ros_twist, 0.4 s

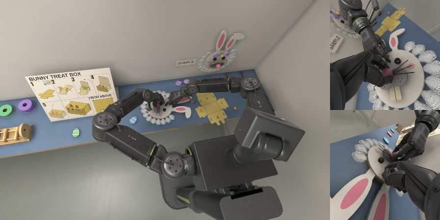R 479 79 23, 0 4 -100, 6 100 4, 0, tips 28 66 79, 23 93 101, 5 34 54, -9 31 49, -19 31 46. L 472 187 56, -1 4 -100, -26 97 4, 18, tips 17 -25 104, 20 -55 105, 5 -56 105, -8 -34 49, -18 -34 44. Base. Camera 20 296 1019, 39 -14 -91, -20 -98 7

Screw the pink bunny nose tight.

right_twist: {linear: {x: 0.001, y: 0.001, z: -0.001}, angular: {x: 0.00, y: 0.00, z: 0.00}}
right_gripper: {position: 0.000}
right_thumb: {thumb_x: 0.000, thumb_y: 0.000, thumb_z: 0.000}
right_index: {index_x: 0.001, index_y: -0.001, index_z: 0.002}
right_middle: {middle_x: 0.000, middle_y: 0.000, middle_z: 0.000}
right_ring: {ring_x: 0.000, ring_y: 0.000, ring_z: 0.000}
right_little: {little_x: 0.000, little_y: 0.000, little_z: 0.000}
left_twist: {linear: {x: 0.003, y: -0.001, z: -0.001}, angular: {x: -0.02, y: 0.02, z: -1.18}}
left_gripper: {position: 0.005}
left_thumb: {thumb_x: 0.012, thumb_y: 0.042, thumb_z: 0.015}
left_index: {index_x: 0.004, index_y: -0.022, index_z: 0.006}
left_middle: {middle_x: 0.002, middle_y: -0.028, middle_z: 0.008}
left_ring: {ring_x: 0.000, ring_y: 0.003, ring_z: 0.003}
left_little: {little_x: -0.001, little_y: 0.000, little_z: 0.003}
cmd_vel: {linear: {x: 0.000, y: 0.000}, angular: {z: 0.000}}
